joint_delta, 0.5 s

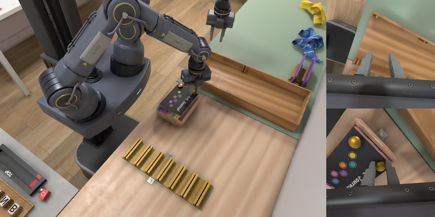R joints -61 63 -21 81 7 53 85, 394 164 88, 1 0 -100, 67 74 1, 20. L joints 19 9 -8 104 -19 60 -90, 368 416 193, 0 0 -100, 95 31 0, 33. Torso joints 494. Base. Camera 626 -473 849, -31 51 -80, 85 52 0

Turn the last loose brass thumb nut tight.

R500500499498501502504513
